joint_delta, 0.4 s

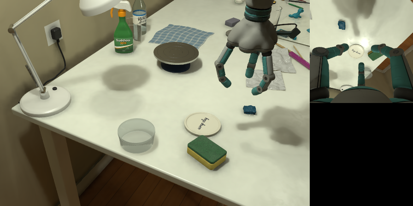R joints -2 4 18 101 1 57 -88, 512 -47 185, 0 1 -100, 0 100 1, 74, tips 0 -53 179, 38 22 179, -38 22 179. Camera 364 723 660, 39 -70 -59, -87 -48 0

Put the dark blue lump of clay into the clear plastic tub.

R606539522486493452398484t500511500i498499500m502499500
